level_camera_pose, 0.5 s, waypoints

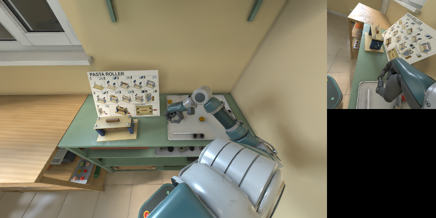R 46 506 330, -9 97 -22, -90 1 43, 3, tips 18 33 107, 19 58 109, 7 44 67, -10 42 60, -22 41 54. Base. Head -39 50. Camera 618, 0 77 64, 100 0 0
R511626333491597478410501543003t500500500i500500500m500500500r500500500l500500500 B500500500 E500500

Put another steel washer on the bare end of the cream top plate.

R480618336494597477404501528000t500503498i501495498m500500498r500501498l500500499
